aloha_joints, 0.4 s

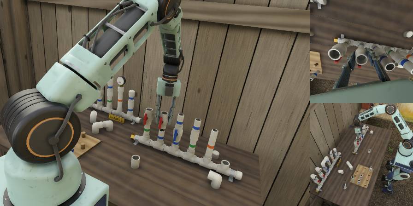R joints 21 42 26 87 -21 57 -15, 585 -31 167, -1 -1 -100, 45 -90 0, 40. Torso joints 395. Base. Camera -177 -302 564, 85 36 -37, 43 -89 12
[0.359, 0.736, 0.456, 1.512, -0.370, 0.987, -0.258, 0.29, 0.395, 0.000, 0.000, 0.000]

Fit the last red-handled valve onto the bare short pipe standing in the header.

[0.355, 0.766, 0.442, 1.541, -0.386, 0.921, -0.255, 0.21, 0.395, 0.000, 0.000, 0.000]
